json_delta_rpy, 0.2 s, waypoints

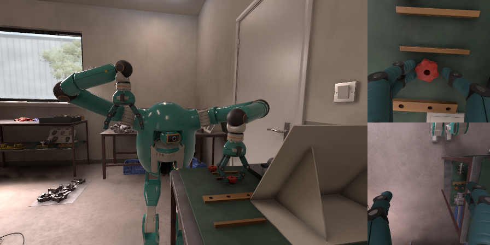R 369 -199 1083, 0 0 -100, 0 100 0, 126, tips 0 -75 146, 12 74 147, -12 74 147. L 511 231 897, -1 -2 -100, 0 100 -2, 46, tips 0 32 145, 12 -31 147, -12 -31 146. Base. Camera 1124 -63 1178, -98 15 -10, 15 99 2

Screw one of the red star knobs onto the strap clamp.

{"right": {"position": {"x": -0.1, "y": 0.0, "z": 0.0}}, "left": {"position": {"x": 0.0, "y": 0.1, "z": 0.2}, "rotation": {"roll": 0.0, "pitch": 0.2, "yaw": -0.5}, "grip": 0.28, "thumb": {"thumb_x": 0.0, "thumb_y": -5.0, "thumb_z": 0.0}, "index": {"index_x": 0.0, "index_y": 6.0, "index_z": -1.0}, "middle": {"middle_x": 0.0, "middle_y": 5.0, "middle_z": 0.0}}}
